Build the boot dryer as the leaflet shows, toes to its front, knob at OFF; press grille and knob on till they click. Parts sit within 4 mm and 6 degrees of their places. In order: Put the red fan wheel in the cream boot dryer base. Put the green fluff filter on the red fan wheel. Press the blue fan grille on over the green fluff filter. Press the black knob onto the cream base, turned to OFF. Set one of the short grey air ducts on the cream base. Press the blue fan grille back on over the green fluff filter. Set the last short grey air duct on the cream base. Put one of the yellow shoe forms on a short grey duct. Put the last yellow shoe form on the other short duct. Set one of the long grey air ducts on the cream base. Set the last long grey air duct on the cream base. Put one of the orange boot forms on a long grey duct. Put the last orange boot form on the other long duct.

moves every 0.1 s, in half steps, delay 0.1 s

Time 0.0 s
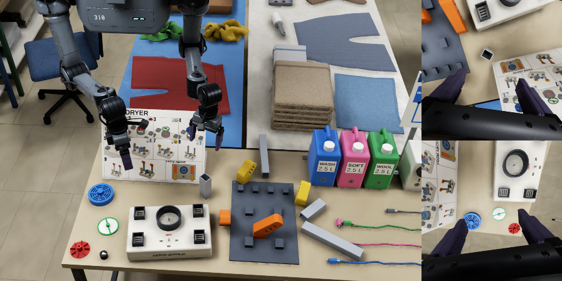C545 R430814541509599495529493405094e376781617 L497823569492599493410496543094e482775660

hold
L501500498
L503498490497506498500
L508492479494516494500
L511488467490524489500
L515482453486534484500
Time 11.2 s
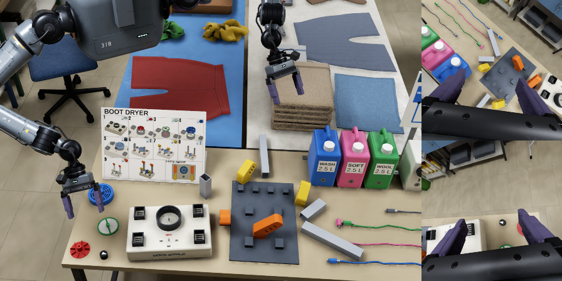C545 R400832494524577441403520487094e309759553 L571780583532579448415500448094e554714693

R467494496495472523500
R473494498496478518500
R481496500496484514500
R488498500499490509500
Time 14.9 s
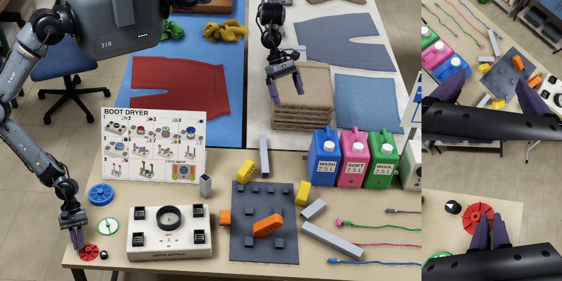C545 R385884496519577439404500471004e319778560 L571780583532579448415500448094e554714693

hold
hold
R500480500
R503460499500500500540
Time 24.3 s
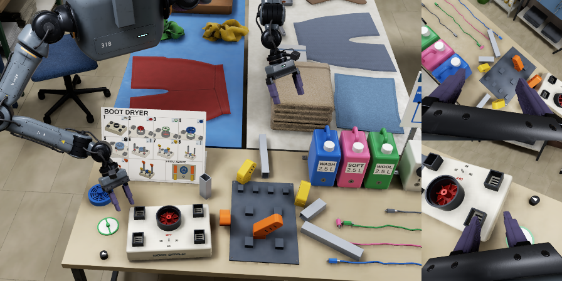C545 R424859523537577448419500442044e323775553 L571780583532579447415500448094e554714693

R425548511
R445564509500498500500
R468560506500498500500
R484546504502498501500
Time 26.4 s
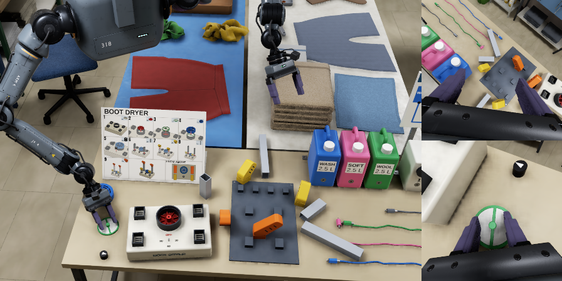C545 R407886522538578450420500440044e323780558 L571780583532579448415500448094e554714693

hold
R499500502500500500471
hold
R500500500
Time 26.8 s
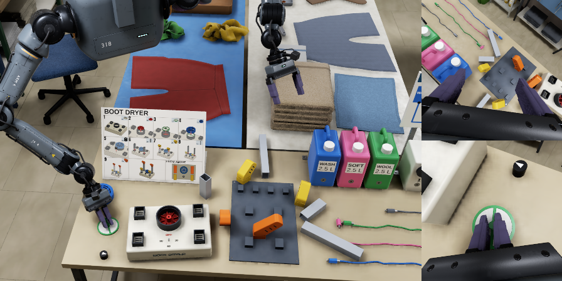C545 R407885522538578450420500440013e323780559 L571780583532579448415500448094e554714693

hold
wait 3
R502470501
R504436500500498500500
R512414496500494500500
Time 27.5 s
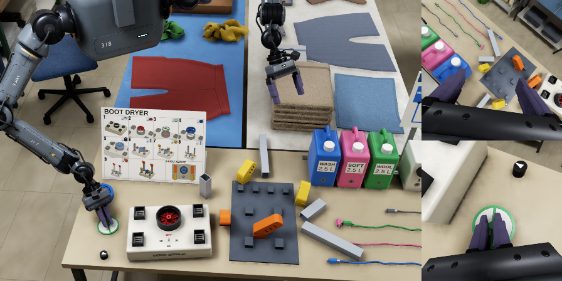C545 R408883523538578450420500440012e322779558 L572780583532579448415500448094e554714693

R525408497500490500500
R546414498500488500500
R563426496500488500500
R582446492500488500500
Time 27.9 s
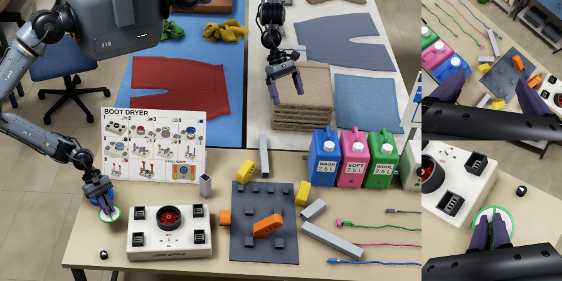C545 R413864522541578452424500434012e316770554 L571780583532579448415500448094e554714693

R596464493500488500500
R603480492501488498500
R604490491500488500500
R604496491500488500500
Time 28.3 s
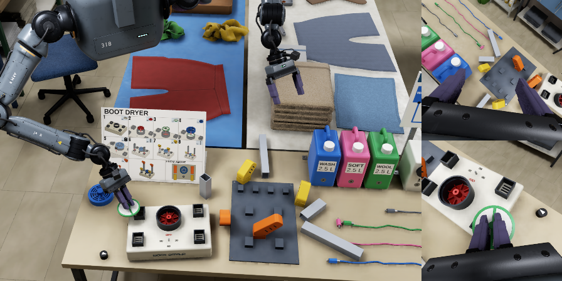C545 R433855521545578456431500428012e326774549 L572780583532579448415500447094e554714693

R603500492500488500500
R600504493500488500500
R593506493500490500500
R567514494500492500500
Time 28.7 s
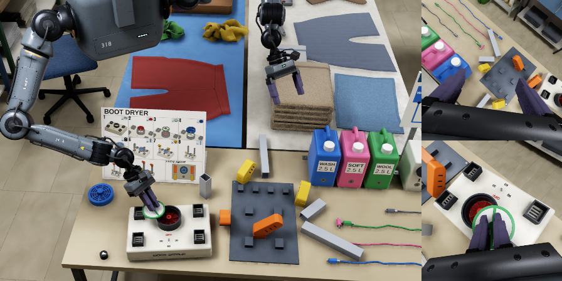C545 R456855519549578461438500422012e345781546 L571780583532579448415500447094e554714693

R539520498500494500500
R514514499
hold
R500500500
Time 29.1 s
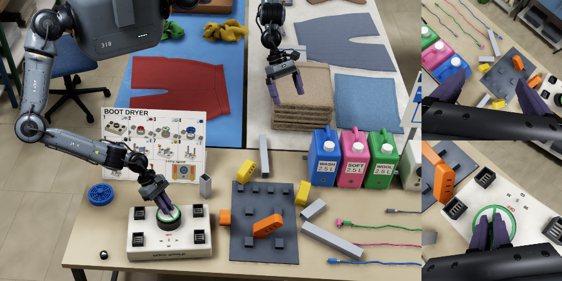C545 R466858518551578463441500419012e355783545 L571780583532579448415500447094e554714693

hold
hold
R501506498502500501500
R499512497
R499520497
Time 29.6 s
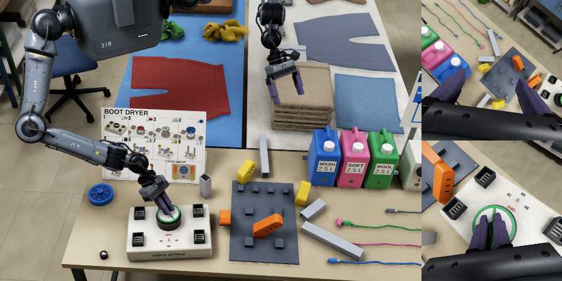C545 R467859518550578463441500419012e355783545 L571780583532579448415500448094e554714693

R500526500
R500518500
hold
hold
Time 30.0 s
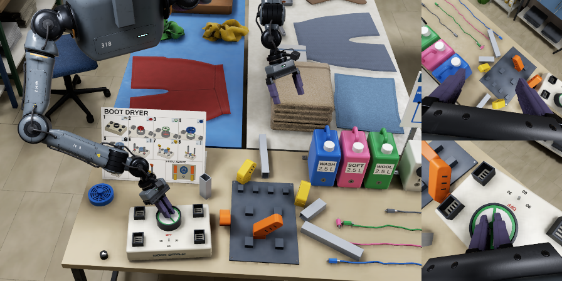C545 R467863518551578463441500419012e356784546 L572780583532579448415500448094e554714693

R499502502502500501500
hold
hold
R499502502500500500510
R499500502500500500514
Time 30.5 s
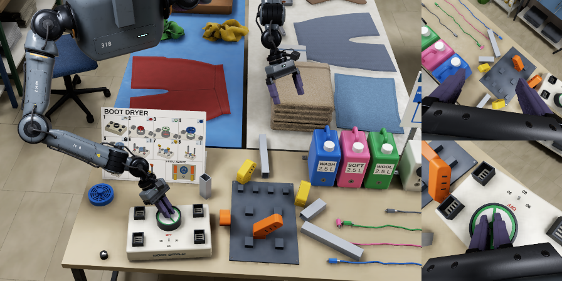C545 R467863518551578463441500419012e356784546 L571780583532579448415500448094e554714693

hold
hold
hold
hold
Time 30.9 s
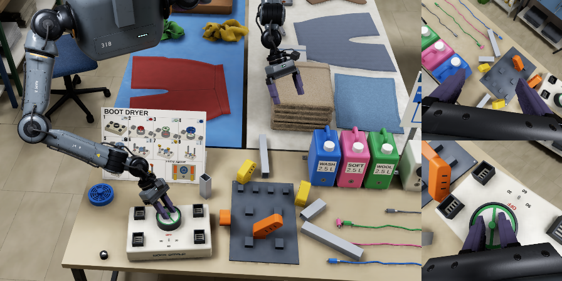C545 R466863518550578463441500419026e356784546 L571780583532579448415500448094e554714693

hold
R493472503
R482450510500502500528
R451464526502504501500
R425490546502508501500
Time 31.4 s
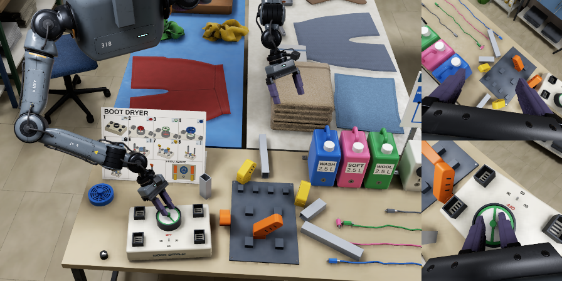C545 R465857519550578463441500420026e353783545 L572780583532579447415500448094e554714693

R410506555502510501500
R410512555500510500500
R411516554500510500500
R411520554502510501500
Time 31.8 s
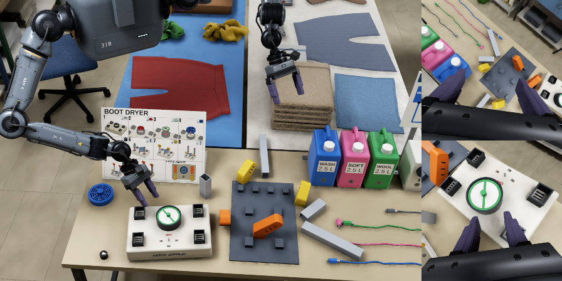C545 R446857530547579461435501424052e336780548 L571780583532579447415500448094e554714693

R411520554501510503500
R411520554499510502500
R411520554500512500500
R411520554502512501500
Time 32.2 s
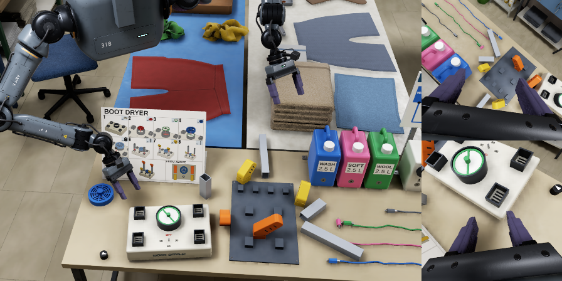C545 R427861542543580458430500429054e323776554 L571780583532579447415500448094e554714693

R411518554502510501500
R412518552500510500500
R415520551499510502500
R421522548499510502500
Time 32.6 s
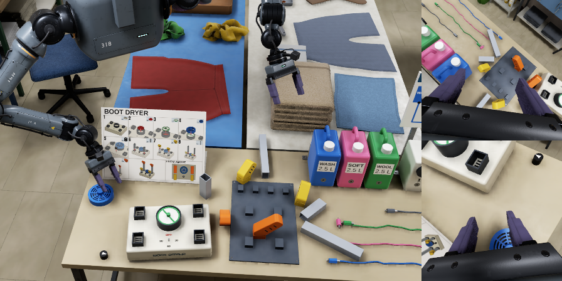C545 R407865553539580455424501435054e314773561 L571780583532579447415500448094e554714693

R439524535499508502500
R459524524500504500500
R483514513500502500500
hold
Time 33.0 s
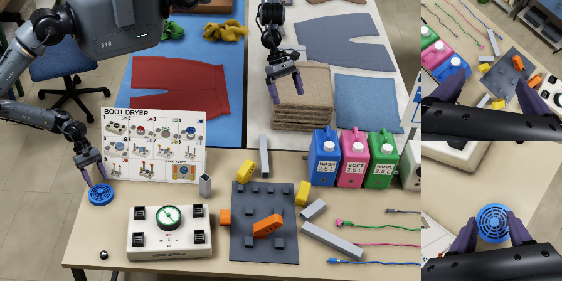C545 R393870562536580453421500439054e309773566 L571780583532579448415500448094e554714693

hold
hold
R505518491
R511534486
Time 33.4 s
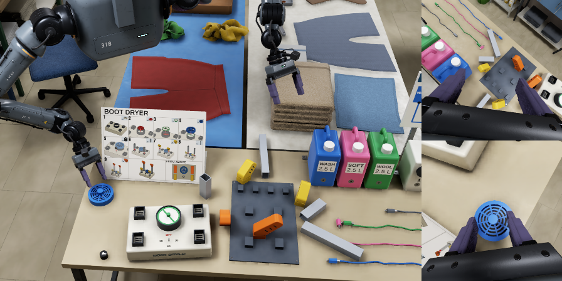C545 R392870562536580453420500440054e309773567 L571780583532579448415500448094e554714693

R514536485
R509534489
R503530495
R501524498
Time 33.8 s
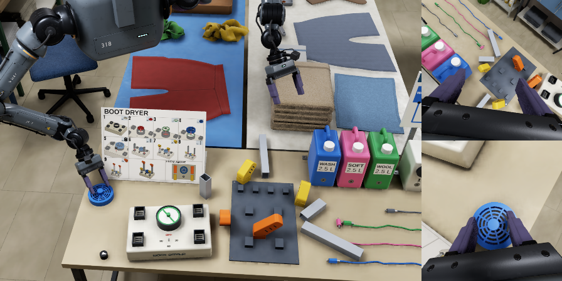C545 R395878559536580453420500440054e313777567 L571780583532579448415500448094e554714693

R500512500
hold
hold
R500500500500500500460
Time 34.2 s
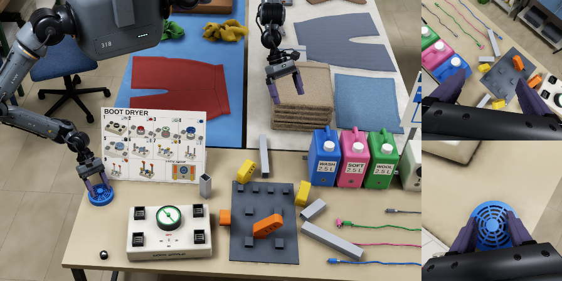C545 R395881559536580453420500440054e314778567 L571780583532579448415500448094e554714693

R500500500500500500460
R500500500500500500460
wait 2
R500500500500500500460
hold
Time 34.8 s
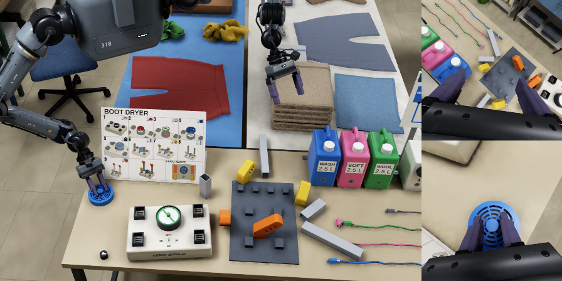C545 R395881559536580453420500440026e314778567 L571780583532579448415500448094e554714693

hold
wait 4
R503470499
R504440498
R510420492500498500500e477462479
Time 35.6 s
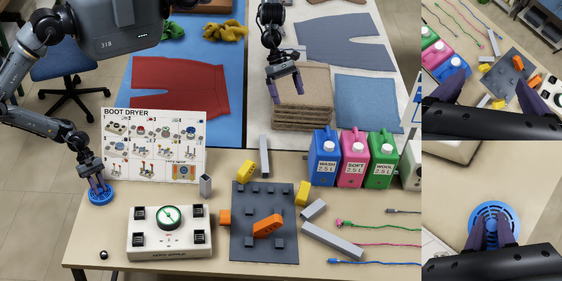C545 R395878559536580453420500440022e313777567 L572780583532579448415500448094e554714693

R520408486500494500500
R529406483500492500500
R535410481500492500500
R550424472500492500500
